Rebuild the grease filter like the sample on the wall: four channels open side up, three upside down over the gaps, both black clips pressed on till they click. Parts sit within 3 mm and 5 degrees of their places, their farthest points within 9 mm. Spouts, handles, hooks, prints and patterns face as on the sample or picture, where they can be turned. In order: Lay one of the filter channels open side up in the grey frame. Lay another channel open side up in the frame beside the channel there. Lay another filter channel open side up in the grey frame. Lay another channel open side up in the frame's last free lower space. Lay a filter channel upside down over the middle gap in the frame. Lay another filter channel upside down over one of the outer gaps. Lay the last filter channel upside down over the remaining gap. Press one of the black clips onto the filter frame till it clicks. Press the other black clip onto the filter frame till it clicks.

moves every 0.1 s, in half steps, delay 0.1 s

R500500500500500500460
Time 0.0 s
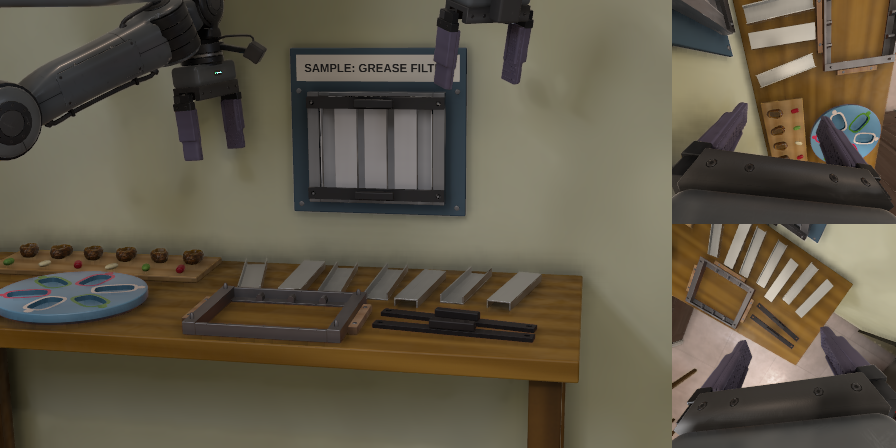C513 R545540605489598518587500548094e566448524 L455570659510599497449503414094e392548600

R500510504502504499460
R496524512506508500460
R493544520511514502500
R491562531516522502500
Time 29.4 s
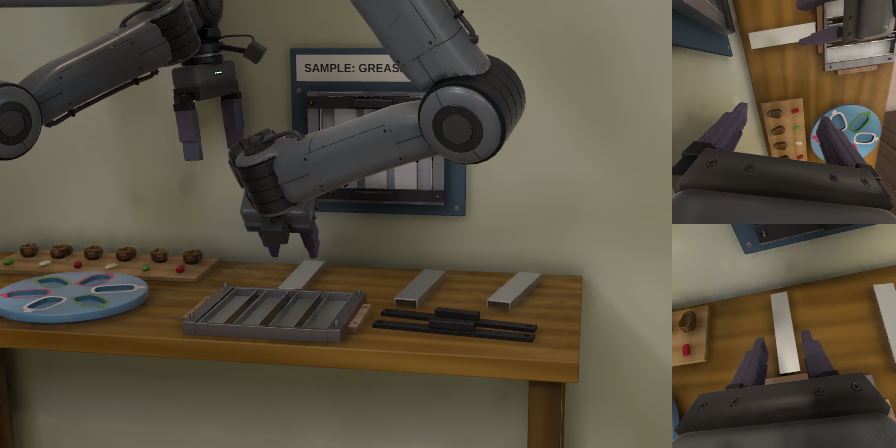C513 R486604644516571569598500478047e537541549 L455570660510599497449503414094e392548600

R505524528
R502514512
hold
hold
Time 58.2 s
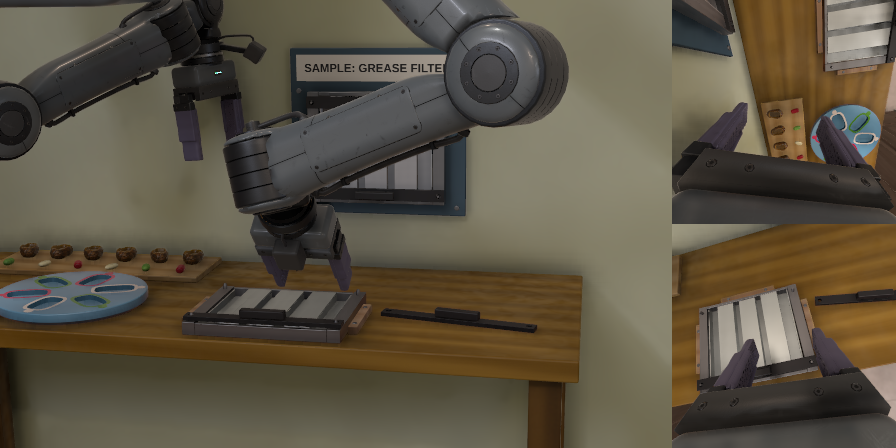C513 R499600593519574564596500471073e547522512 L455570659510599497449503414094e392548600

R602504510500508500500
R604502509499508498500
R602504508500508500500
R593514507500508500500
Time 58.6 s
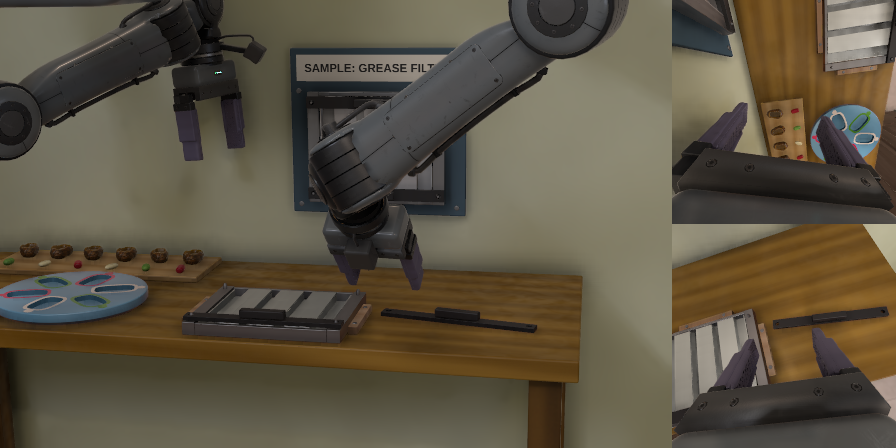C513 R521601595524574562594500465073e560506518 L455570659510599497449503414094e392548600

R584524506500506500500
R557528504500504500500
R533526502
R513516499
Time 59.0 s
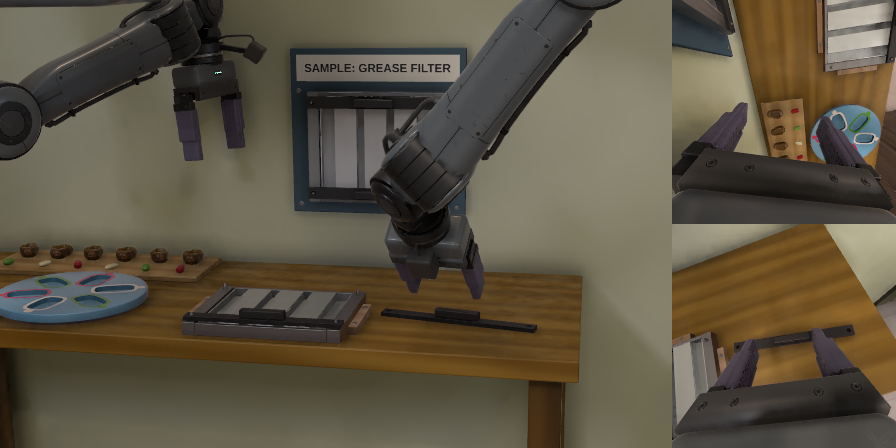C513 R537606596526574562592500461073e563501521 L455570660510599497449503414094e392548600

R503506501
hold
hold
hold
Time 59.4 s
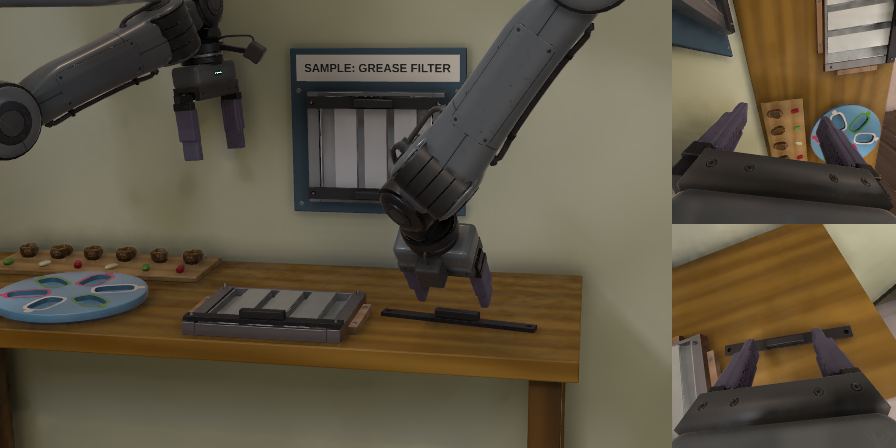C513 R538607596526574562592500461073e563501521 L455570659510599497449503414094e392548600

hold
R506510515
R511520528
R510520526
R507518512500502500492
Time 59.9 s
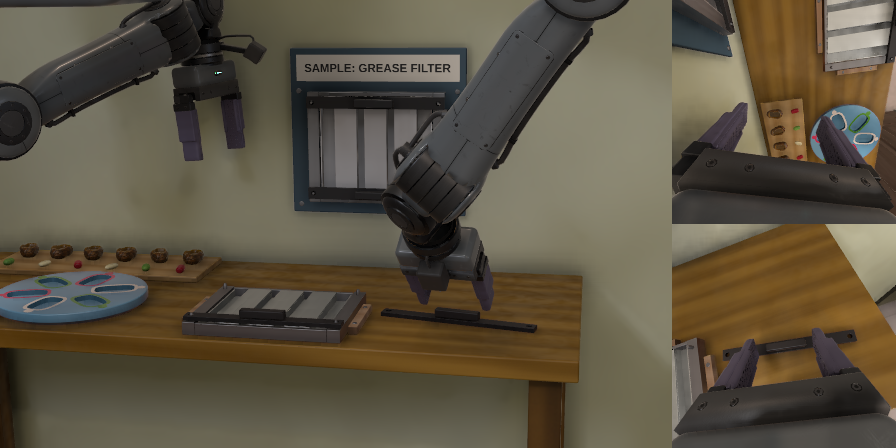C513 R539610600526574562592500461073e562504521 L455570660510599497449503414094e392548600

R503514501
R500508500500500500500
R500504500
R500502500500500500492
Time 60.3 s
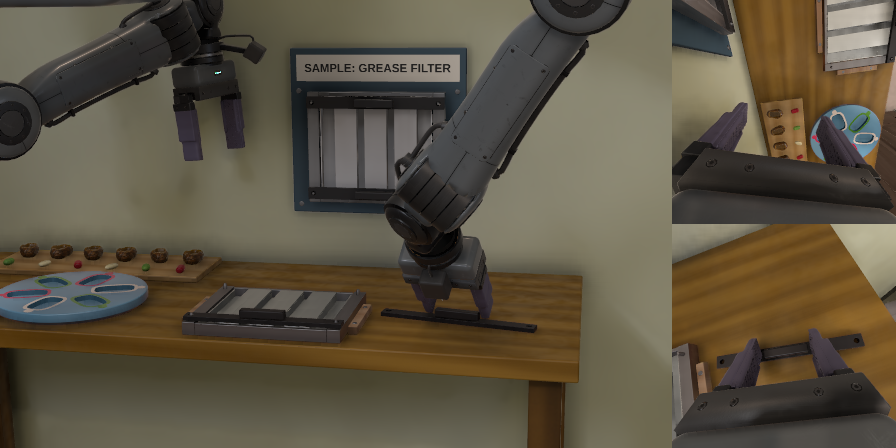C513 R540613601526574562592500461065e561506521 L455570659510599497449503414094e392548600

hold
R500500500500500500492
hold
R500500500500500500492
